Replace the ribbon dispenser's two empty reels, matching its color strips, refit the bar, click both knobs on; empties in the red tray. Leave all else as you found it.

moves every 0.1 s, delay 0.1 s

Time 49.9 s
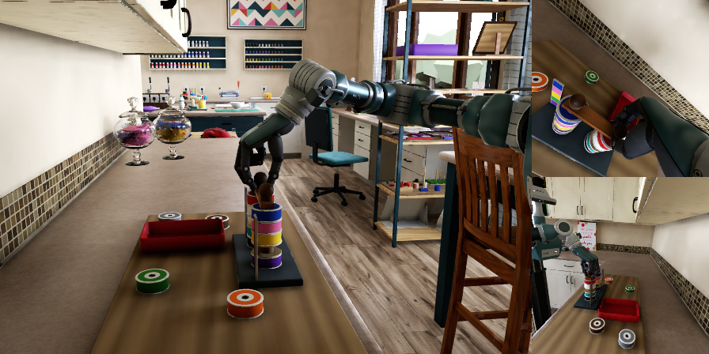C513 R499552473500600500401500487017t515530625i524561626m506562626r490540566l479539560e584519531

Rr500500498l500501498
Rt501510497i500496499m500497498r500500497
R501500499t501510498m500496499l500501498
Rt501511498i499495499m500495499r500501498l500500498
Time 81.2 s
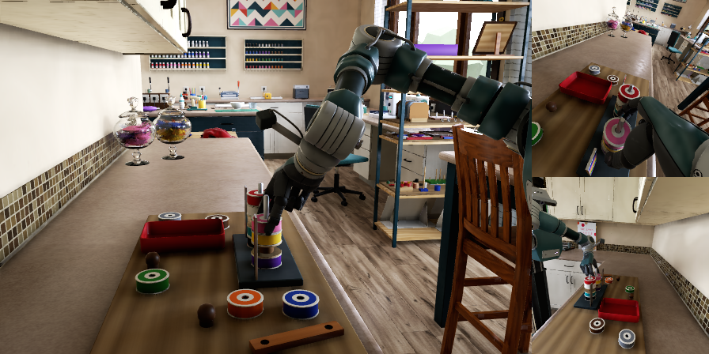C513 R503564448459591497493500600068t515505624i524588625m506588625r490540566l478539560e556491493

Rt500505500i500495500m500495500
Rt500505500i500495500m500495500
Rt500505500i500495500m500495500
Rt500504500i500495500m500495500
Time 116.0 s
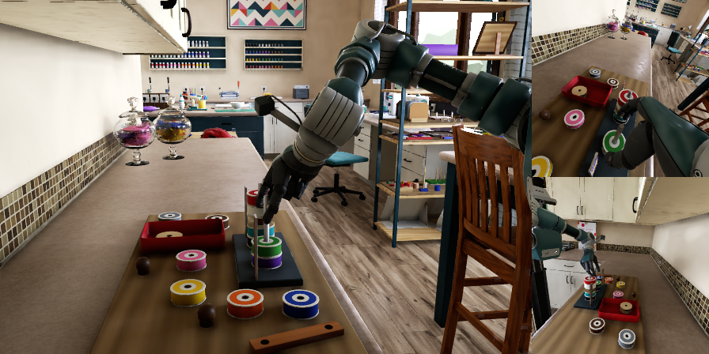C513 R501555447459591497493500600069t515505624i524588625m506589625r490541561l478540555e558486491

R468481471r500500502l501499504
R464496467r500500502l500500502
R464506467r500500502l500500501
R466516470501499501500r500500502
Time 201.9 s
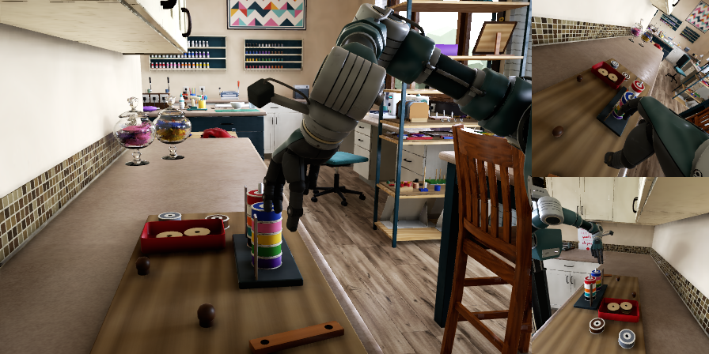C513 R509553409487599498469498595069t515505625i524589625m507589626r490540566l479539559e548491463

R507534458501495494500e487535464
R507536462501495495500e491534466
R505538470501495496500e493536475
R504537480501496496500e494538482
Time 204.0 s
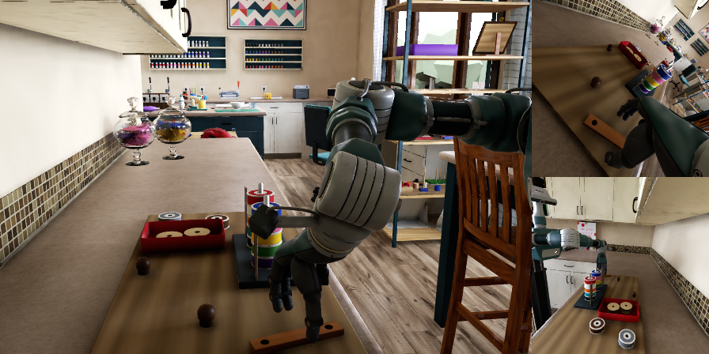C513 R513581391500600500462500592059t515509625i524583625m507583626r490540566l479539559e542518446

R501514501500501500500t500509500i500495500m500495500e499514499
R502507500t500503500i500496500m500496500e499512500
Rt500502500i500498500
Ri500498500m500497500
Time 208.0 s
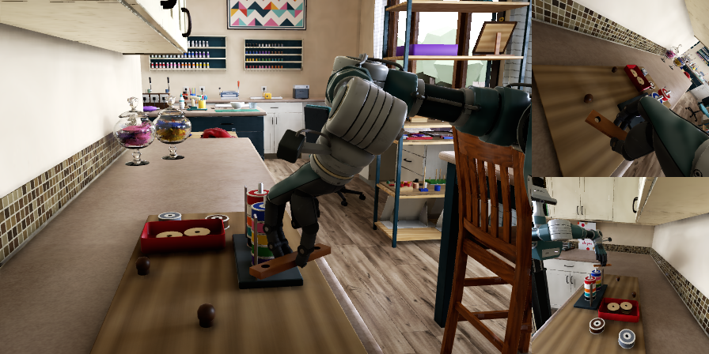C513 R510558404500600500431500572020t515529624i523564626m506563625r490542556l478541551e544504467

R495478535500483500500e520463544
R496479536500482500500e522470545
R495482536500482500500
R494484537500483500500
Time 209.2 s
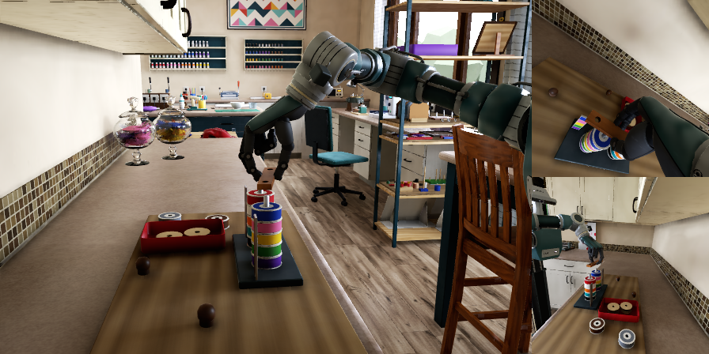C513 R502543454500600500400500502020t515529625i523563626m506563625r490543556l478542551e574502522

R497510524500487500500
R499512513500491500500
R500508504
hold
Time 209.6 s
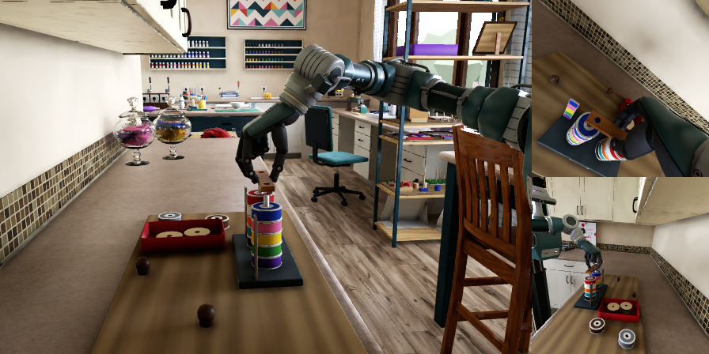C513 R501547461500600500401500489020t514529625i523563626m506563625r490543556l478542551e580507527

hold
hold
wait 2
R500499498
R500499497
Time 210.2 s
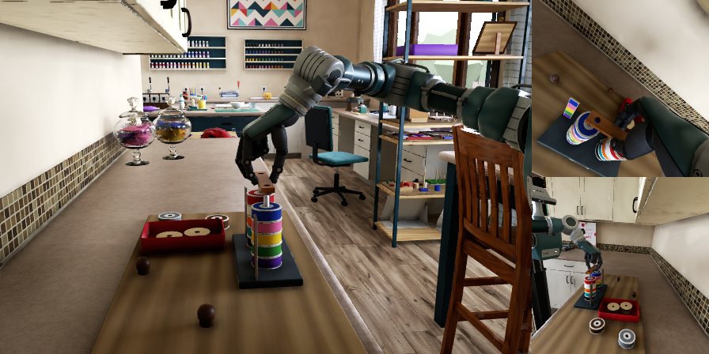C513 R501547461500600500401500489020t514529625i523563626m506563625r490543556l478542551e579507527

hold
hold
hold
R501504498
R501508498500502500500
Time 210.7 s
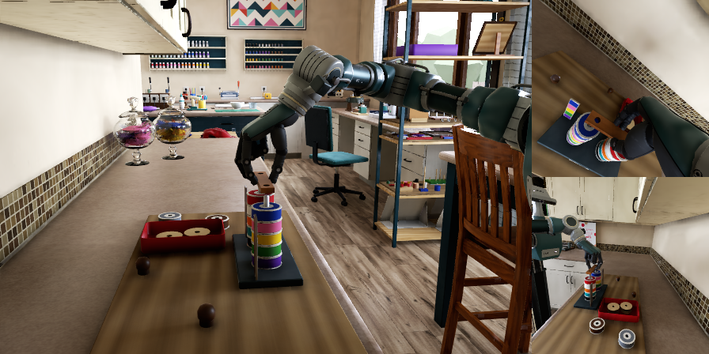C513 R501548461500600500401500489020t514529625i523563626m506563625r490543556l478542551e579507527

R501511499
R502512499
R502514499
R501513499
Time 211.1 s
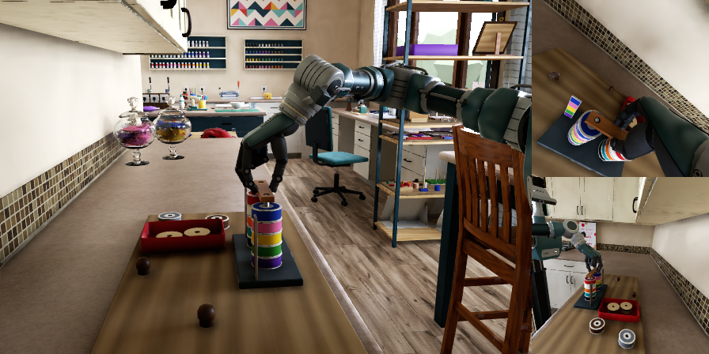C513 R501553461500600500400500491020t514529625i523563626m506564626r490543556l478542551e579509527

R501508499
hold
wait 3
R501500499t501506499i500497499m500497499
R501499499t499500500i500499500m500499500
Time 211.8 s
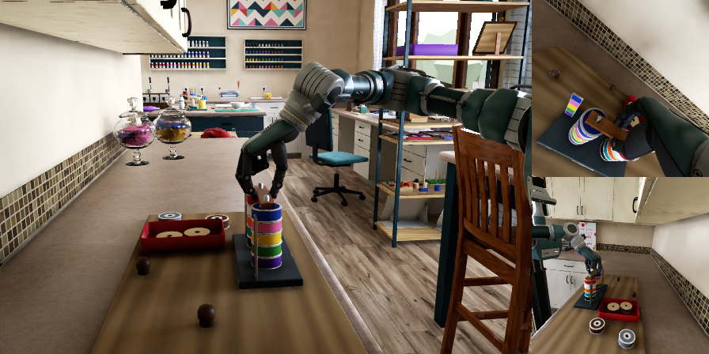C513 R501554461500600499400500491020t514529625i523563626m506564625r490543556l478542551e579510527

R501498499t500499500i500501500m500501500
R501496499t500499500i500502500m500502500
R501488498500502500500t500498500i500502500m500502500
R499480494500505500500t500497500i500503500m500503500
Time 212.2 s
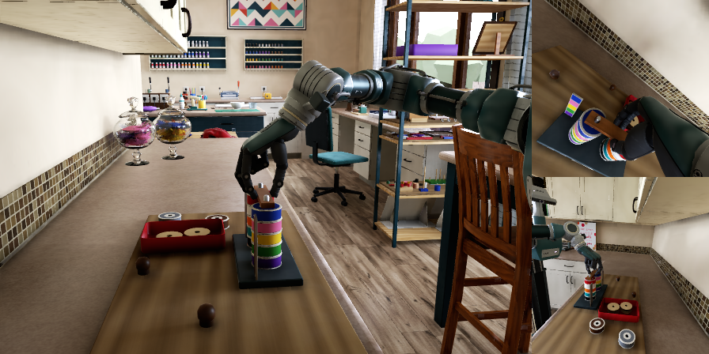C513 R501552461500600499400500492024t514527625i524565626m506566626r490543556l478542551e579509527

R496474484501508500500t500493500i500508500m500508500r500498504l501498502
R492474472501509500500t501492500i500509500m500509500l500499503
R488484461501511500500t501494499r500498507l501498505e471481469
R486497455500512500500l500500504e467485462
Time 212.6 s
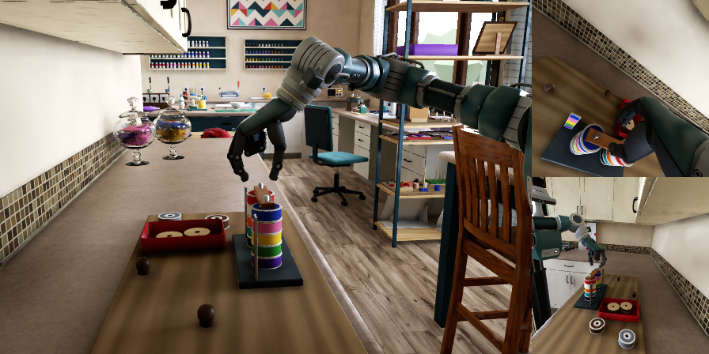C513 R497543451500600500400500505041t515519625i524574626m507575626r490541560l478540554e570502518

R485507453500512500500l500500502
R485513453500512501500r500500502l500500502
R486518455500512501500r500500502
R487521456500511500500r500500502
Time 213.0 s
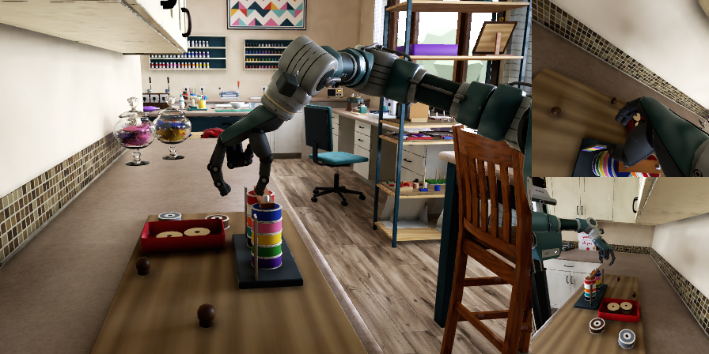C513 R491548431500600500403500523042t515518624i524575626m507575626r490540564l478540558e556500499

R487524457500511500500r500500502l500500501
R487526458501512501500
R488529460501512501500
R488530462500512501500l501499501
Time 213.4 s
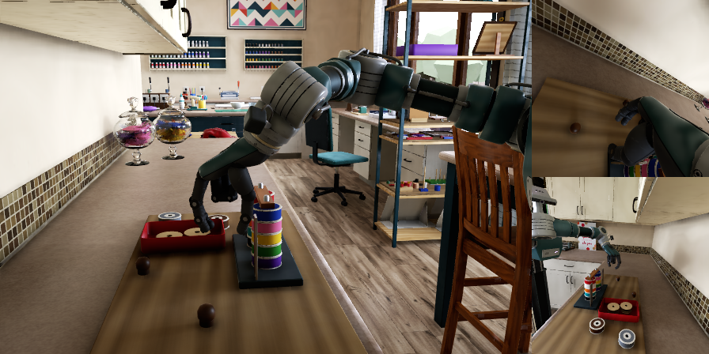C513 R485559414500600500408500539042t515518624i524575626m507575626r490540566l478540559e546504478

R490531467500511501500
R492529473500509500500e490529464
R496524483500507500500e493533477
R499518492500505501500e496531489
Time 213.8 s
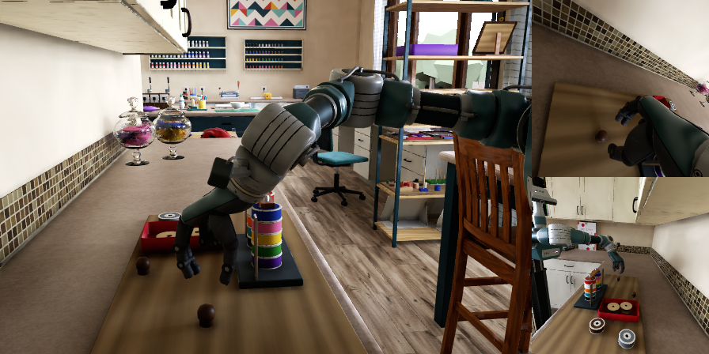C513 R481572402501600500415500552042t515518624i524575626m507575626r490540566l479539559e542515463

R500509497500502501500
R501503499
hold
hold
hold
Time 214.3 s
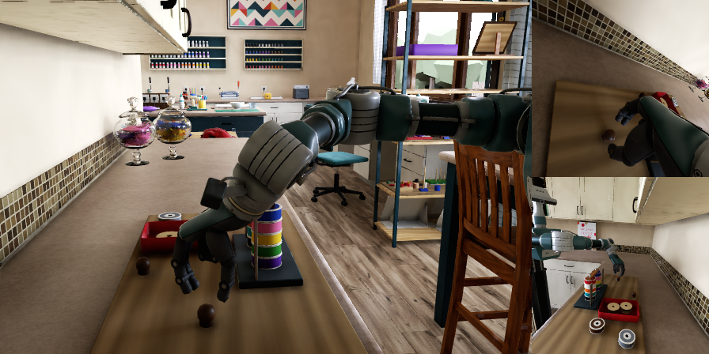C513 R481574402500600500416500553042t515518624i524575626m507575626r490540566l479539559e541520462

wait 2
R501499500
hold
R501500500
R501500500
hold
R501500500
R501506500e500509501
R501512500e499518500
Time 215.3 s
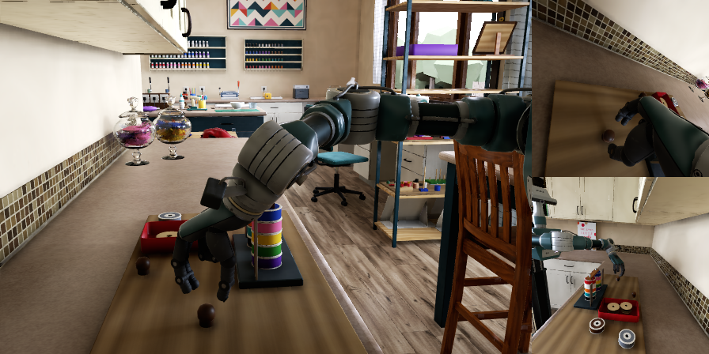C513 R481575402500600500415500553042t515518624i524575626m507575626r490540566l479539559e541521463

R501515500e500518500
R501515500e500514499
R502513499
R501509499
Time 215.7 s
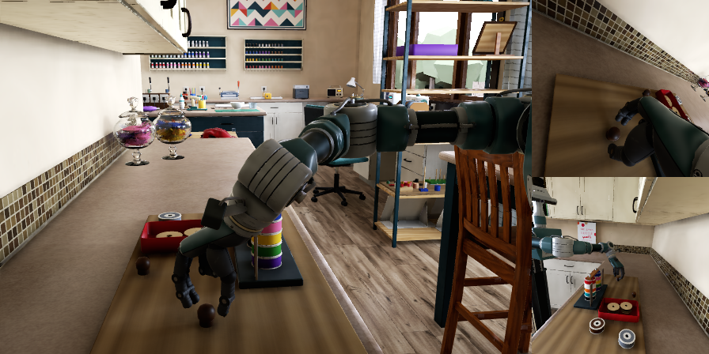C513 R481581402500600500416500554042t515518624i524575626m507575626r490540566l479539559e541527463

R501505499
R501501500
hold
hold
hold
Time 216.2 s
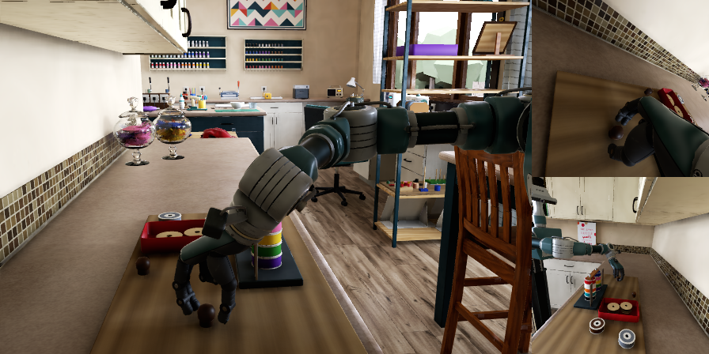C513 R481583402500600500416500554042t515518624i524575626m507575626r490540566l479539559e541527463

Rt500505500i500494499m500494499
hold
Ri500494500m500494500
Rt500503500i500496500m500495500
Rt500503500i500496500m500495500
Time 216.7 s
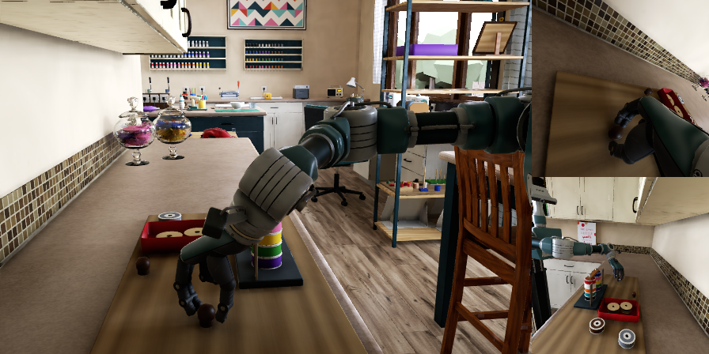C513 R481583402500600500416500554030t515523624i524568625m506568625r490540566l479539559e541527463

Rt500503500i500495500m500495500
Rt500504500i500496500m500495500
Rt500504500i500496500m500495500
Rt500504500i500495500m500495500
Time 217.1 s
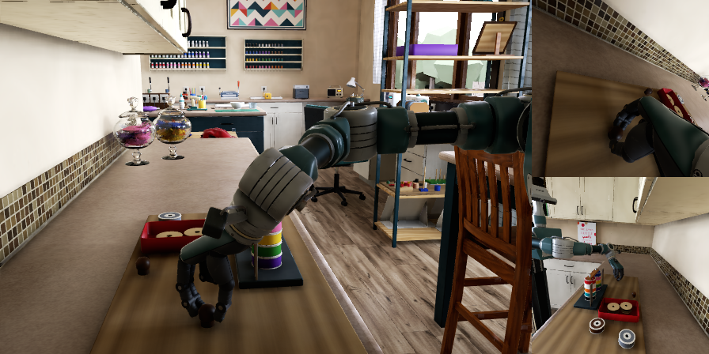C513 R481583402500600500416500554022t515526624i524563625m507563626r490540566l479539559e541527463

Rt500499500i500495500m500500499
Rt500504499i500499499m500498499r500500499
Rt501510498i499499499m500496498r500500497l500500498
hold
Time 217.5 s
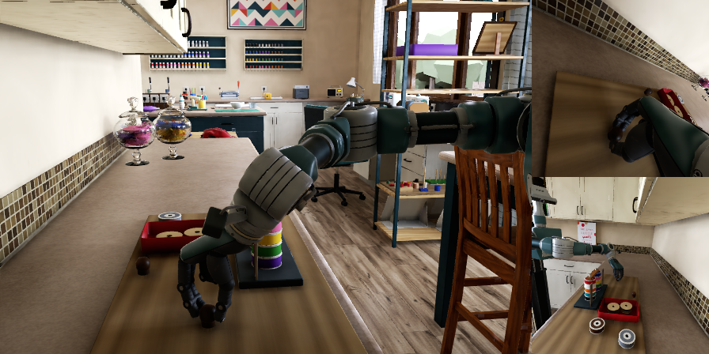C513 R481583402500600500416500554021t515526624i524562625m507562625r490540565l479539559e541527463

Ri499497499r500500497l501500497
R501496499i500496499m499495498r500500497
R501489499r500500497l501501497
R501485500t500509498r500500497
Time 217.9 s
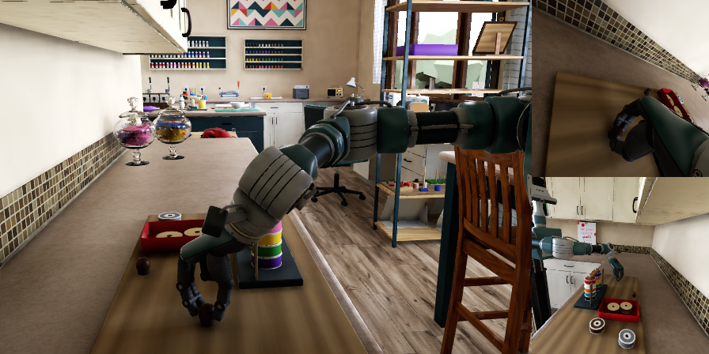C513 R481581402500600500416500554020t516527624i524562625m506561625r490540561l479539556e541526463

R501485500i499496499r500500497l500500498
R501490500l500500498
R501495499t500510498r500501497l500500498
Rl500501498
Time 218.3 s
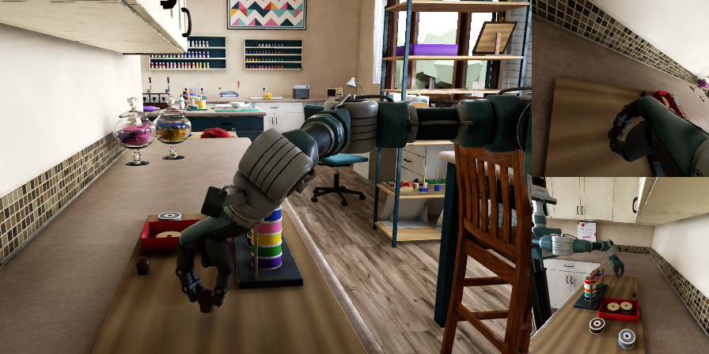C513 R481576402500600500416500554020t515527624i524562625m506561625r491540558l479540553e541524463

Rr499501498
Ri499495498m500494498r499501499l500501499
Rl500501499
Rt500511497r500502499
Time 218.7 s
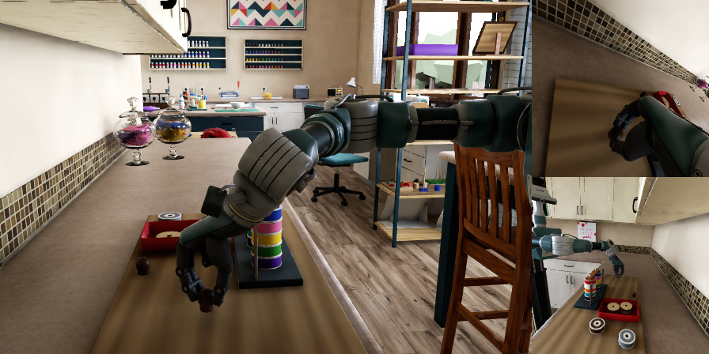C513 R481576402500600500416500554019t515527625i523562625m506561625r490542556l478541551e541524463

hold
hold
R501488501500497500500
R503476503500493500500t501512497
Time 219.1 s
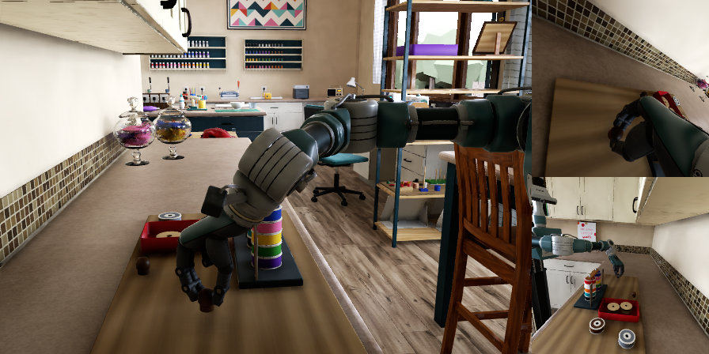C513 R481575402500600500415500552019t515527624i523562625m506561625r490543556l478541551e541523463

R506463511500489500500
R510457519500486500500
R514458529500485500500
R517463536500484500500
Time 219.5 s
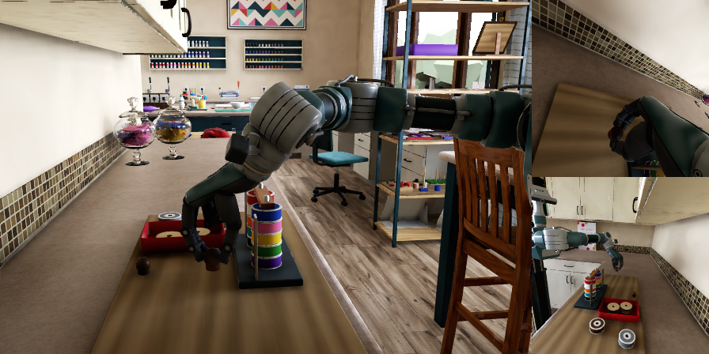C513 R484558410499600500406499535019t515527624i523562625m506561625r490543556l478541551e544514477

R519469541500484499500e519493554
R521475544500484499500e524498556
R523481546500484499500
R523483546500484500500
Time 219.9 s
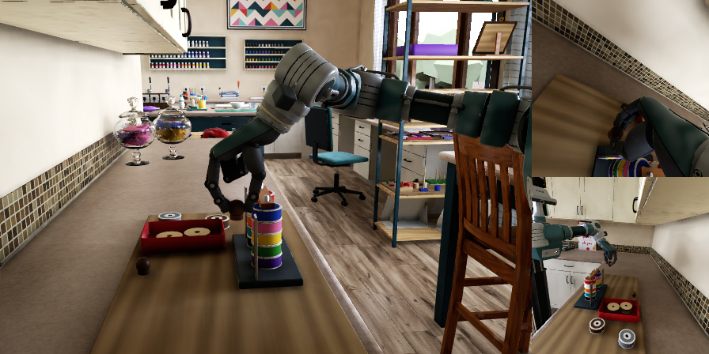C513 R493547429500600500401500512019t515527624i523562625m506561625r490543556l478541551e554511501

R522489544500484500500
R520494541500486500500
R515499531500489499500
R510502520500493499500
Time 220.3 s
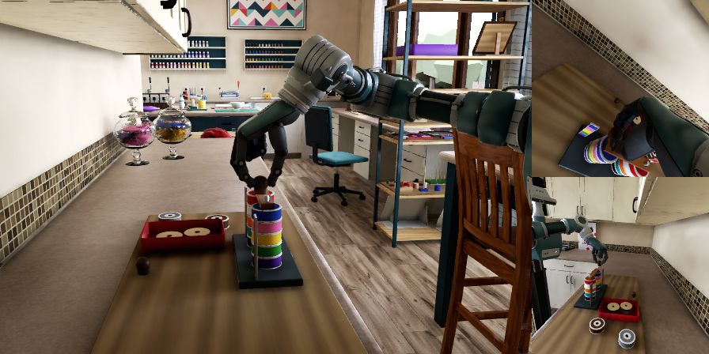C513 R501544447499600500400499491019t515527624i523562625m506561625r490543556l478541551e567513519

R505503508500496499500
hold
R501500499
hold
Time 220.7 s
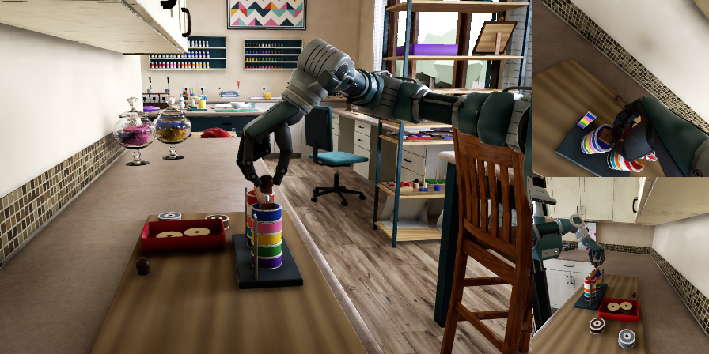C513 R502545449500600500401500488019t515527624i523562625m506561625r490543556l478541551e570515521

hold
R501503499
R501507499
R501509499
R501508498
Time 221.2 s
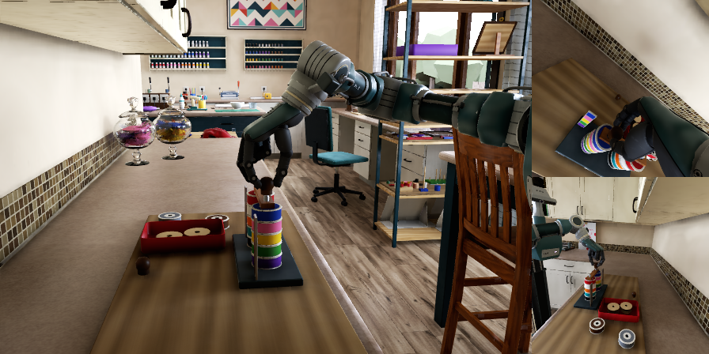C513 R502547449500600500401500488019t515527624i523562625m506561625r490543556l478541551e570516521

R501505498
hold
hold
hold
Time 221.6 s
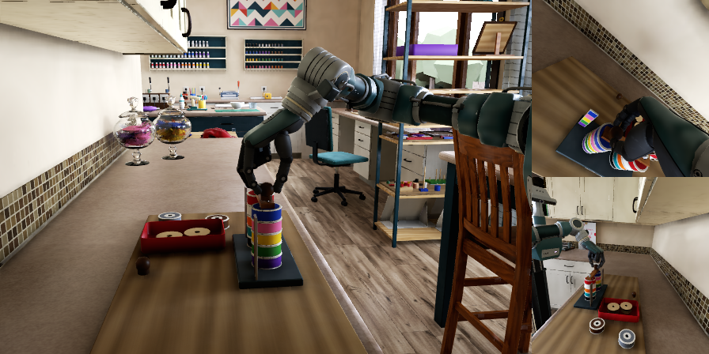C513 R502549449500600500401500488020t515527624i524562625m506561625r490543556l478541551e570516521

hold
R501499499t500506499i500498500m500497499
Rt499500500i500499500m500499500
R501498499t500499500i500501500m500501500
R501498499t500498500i500502500m500502500
R501497499t500498500i500502500m500502500
R501496498t500498500i500503500m500503500
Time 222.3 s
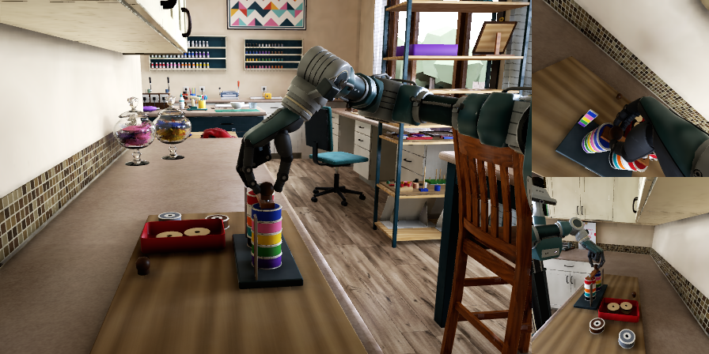C513 R502548449500600500401500488024t515525625i524564625m506564626r490543556l478541551e570516521

R500486498500501501500t500493500i500508500m500510500r500499504l500500502
R498477498500502501500i500510500m500511500l500499503
R490472499501503500500r500498507l501498506
R480476500501505500500l500499504
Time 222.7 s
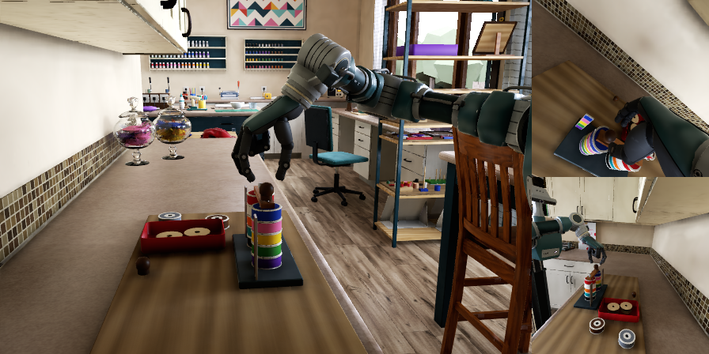C513 R500540449500600500400500490041t515519625i524574625m506574626r490542560l478540554e569512519

R467492500500506500500r500501503
R457510501500507500500r500500502l500500502
R454524502500507500500r500500502
R456531502501507501500r500499502
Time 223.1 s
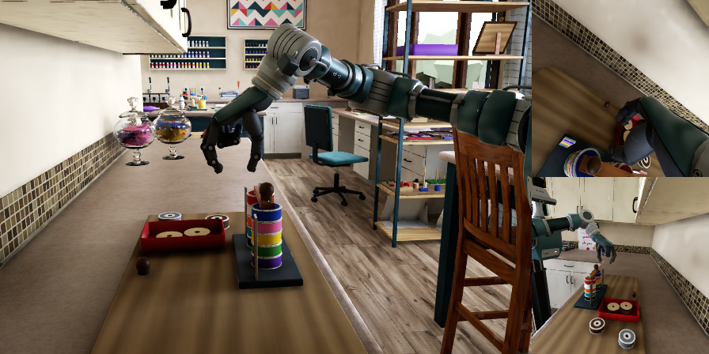C513 R483542450501600500400501500042t515518625i524575625m506575626r490541564l478540558e561512511

R459535501501507501500l500500501
R460537501501508501500r500499501
R461537501500508501500l501500501
R462538501500507502500
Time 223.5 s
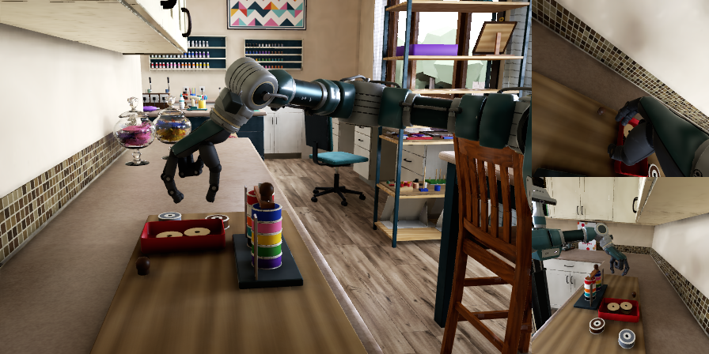C513 R466557450501600500401501511042t515518625i524575625m506575626r490540566l478540559e553519502

R464538501501507502500
R467535501501507501500
R475527500500505501500
R484520500500504501500
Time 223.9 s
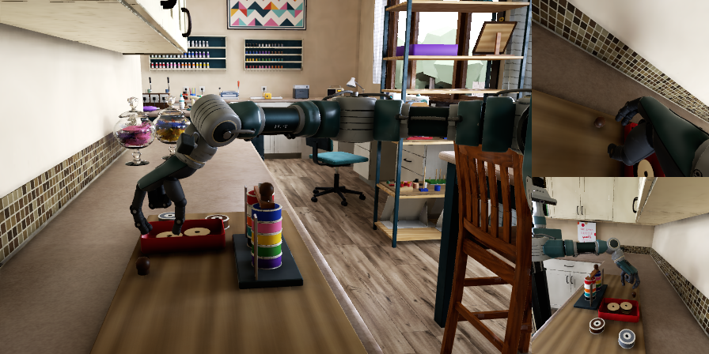C513 R451572451501600500402501520042t515518625i524575625m506575626r490540566l479540559e547525490

R493510500
hold
hold
R501500499
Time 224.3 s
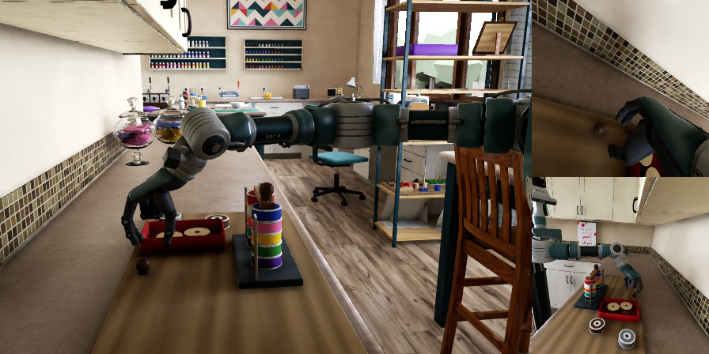C513 R449574451500600500402500522042t515518625i524575625m506575626r490540566l479540559e547527488

hold
hold
R501499499
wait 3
R498499493501495500500
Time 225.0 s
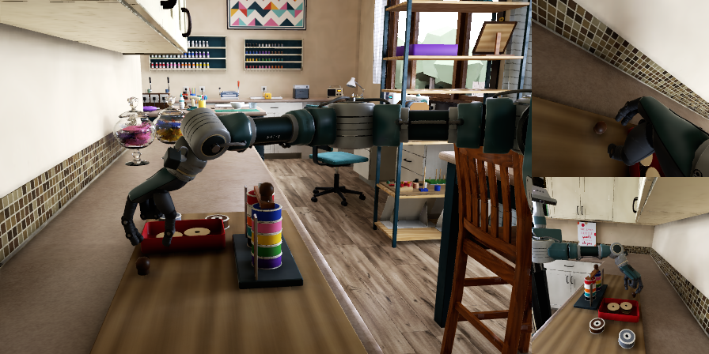C513 R449574451500600500402500522042t515518625i524575625m506575626r490540566l479540559e546527488

R495499487501489500500
R495500484500488500500
R495500486500490501500
R498499492500494501500
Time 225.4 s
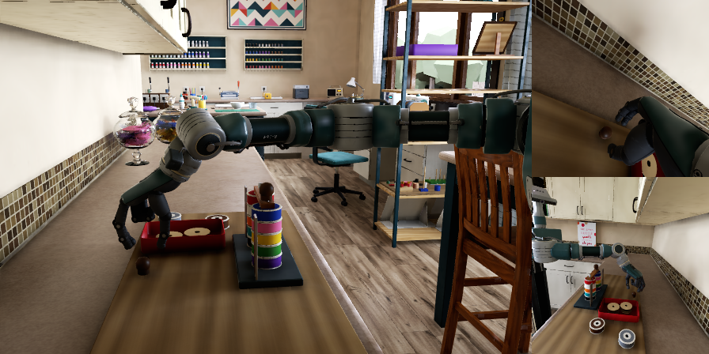C513 R447574446500600500400500507042t515518625i524575625m506575626r490540566l479540559e545527484

hold
R501499499
R501499499500500500500
hold
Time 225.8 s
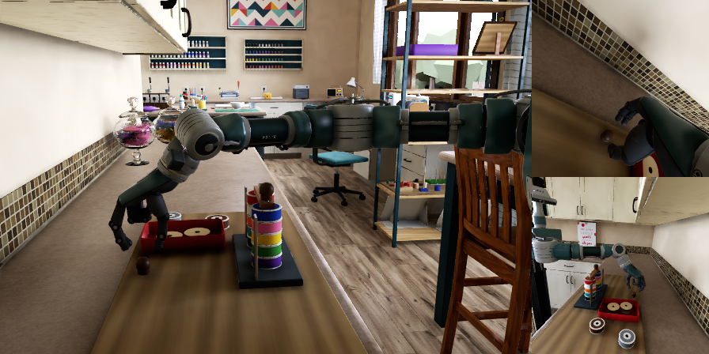C513 R446574446500600500400500505042t515518625i524575625m506575626r490540566l479540559e545527484

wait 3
R501500498
hold
R502500498
hold
hold
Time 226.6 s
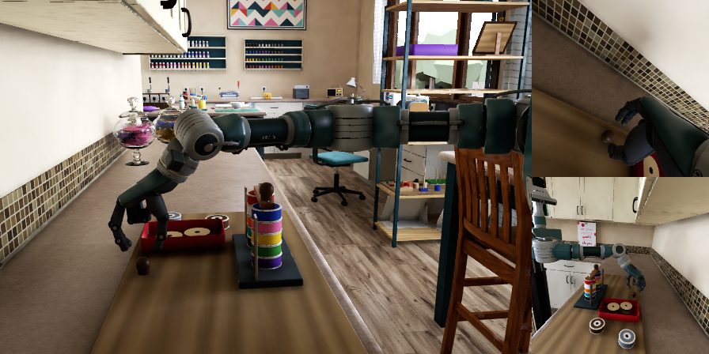C513 R447574445500600500400500505042t515518625i524575625m506575626r490540566l479540559e545527484

R501499499
R501504498
R502514497
R503521497
R502519498
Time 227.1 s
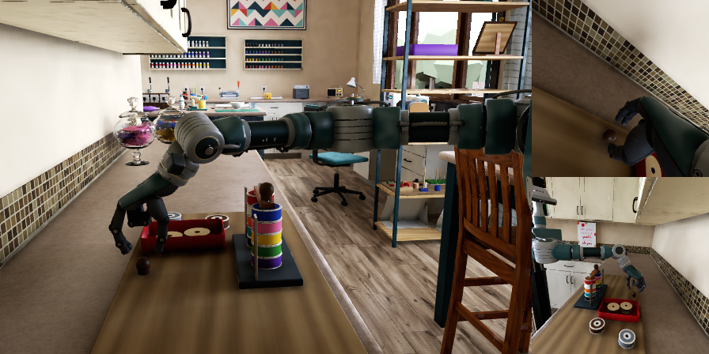C513 R447578445500600500400500505042t515518625i524575625m506575626r490540566l479540559e545530484

R502512499
R501505499
hold
hold
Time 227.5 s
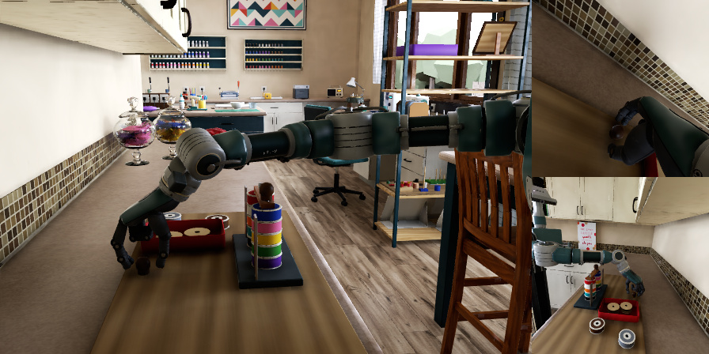C513 R447583445500600500400500505042t515518625i524575625m506575626r490540566l479540559e545532484

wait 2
R500499500t500506500i500495500m500494500
R499499500
Rt500505500i500495500m500494500
R501499499t500505500i500495500m500494500
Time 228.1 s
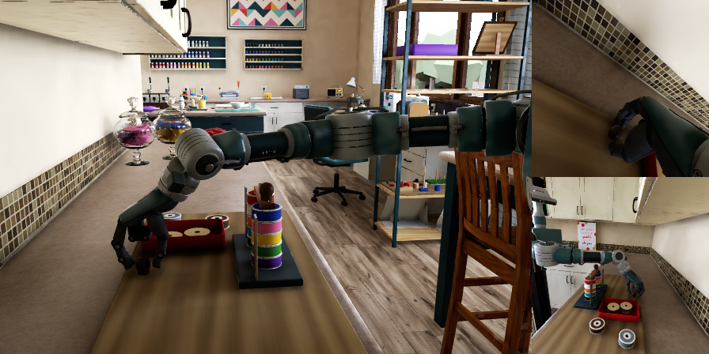C513 R446583445500600500400500505032t515523625i524570625m506569626r490540566l479540559e545532483

Rt500504500i500495500m500494500
Rt500505500i500495500m500494500
Rt500505500i500495500m500494500
Rt500501500i500495500m500499500
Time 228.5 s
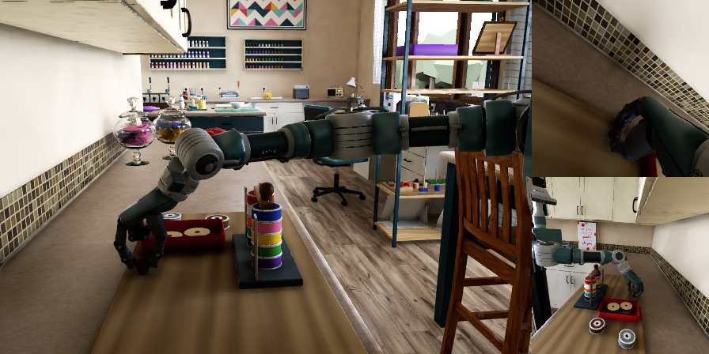C513 R446583445500600500400500505022t515527625i524564625m506563626r490540566l479540559e545531483

Ri500495500
R501500499t500506498i499499499m500496498
Rt501511497i499498499m500494498r500501498l500500499
Rt501511497r500500497l500500497
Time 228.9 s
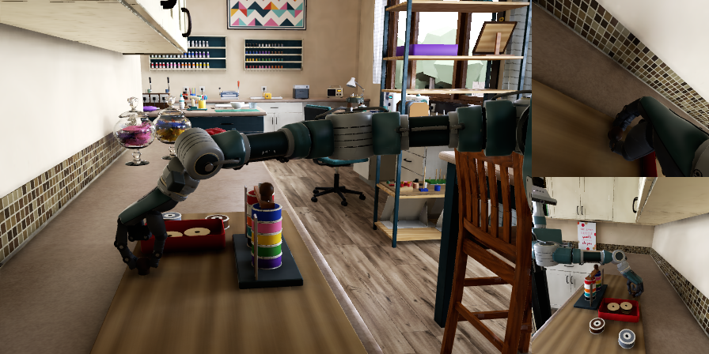C513 R446583445500600500400500505020t515528624i524563625m506562626r490540566l479540559e545532483

Ri499496499
Rt500509498r500500497l501500498
Rm500494498r500500497l501500498
R501498499
R501492499t500510498r500500497l500500498
